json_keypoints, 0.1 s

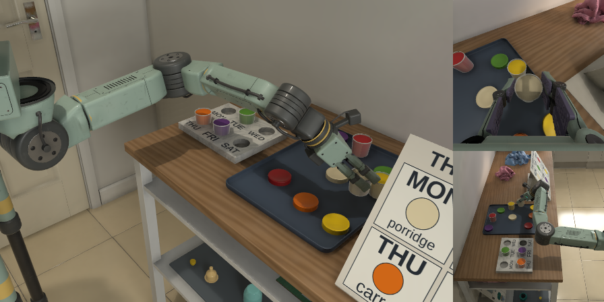R 859 -280 95, 70 -20 -69, -27 -96 0, 48. Base. Camera 293 -852 629, 33 77 -54, 92 -40 0
{"arm": {"points": [775.2, -256.4, 177.2, 868.1, -247.4, 94.7, 849.9, -312.4, 94.7]}, "base": [0.0, 0.0, 0.000]}

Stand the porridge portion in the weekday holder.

{"arm": {"points": [766.0, -220.6, 205.6, 857.7, -207.7, 123.0, 844.7, -269.2, 123.0]}, "base": [-0.3, 0.2, 0.000]}
